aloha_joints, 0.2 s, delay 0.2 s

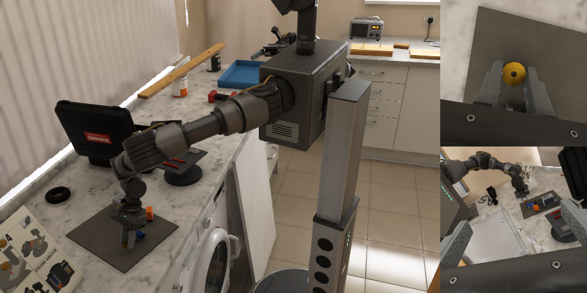R joints -3 58 35 135 -52 46 -89, 338 -275 1356, 14 99 -7, 97 -15 -17, 110. L joints 83 64 -120 93 -62 -23 27, 422 585 957, 3 34 -94, 100 -7 0, 27. Torso joints 925. Base. Camera -428 1258 1927, 48 -72 -51, -85 -53 -5
[1.445, 1.112, -2.103, 1.628, -1.082, -0.406, 0.466, 0.24, -0.046, 1.017, 0.608, 2.359, -0.916, 0.802, -1.550, 1.00, 0.925, 0.000, 0.000, 0.000]

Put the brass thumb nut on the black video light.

[1.607, 1.044, -2.095, 1.893, -1.318, -0.400, 0.708, 0.20, -0.045, 1.018, 0.605, 2.355, -0.917, 0.803, -1.553, 1.00, 0.924, 0.000, 0.000, 0.000]
